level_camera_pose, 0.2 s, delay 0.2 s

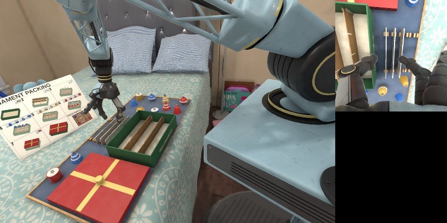R -331 441 699, -13 98 -13, -92 -8 38, 58, tips 0 -50 176, 30 125 157, 0 31 178, -30 125 157. Base. Camera 570, -6 54 84, 99 12 0
R417610425487598487408492538058t500500500i500500500m500500500r500500500 B500500500

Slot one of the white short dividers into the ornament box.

R413611426488598487407494537029t500518500m500487500
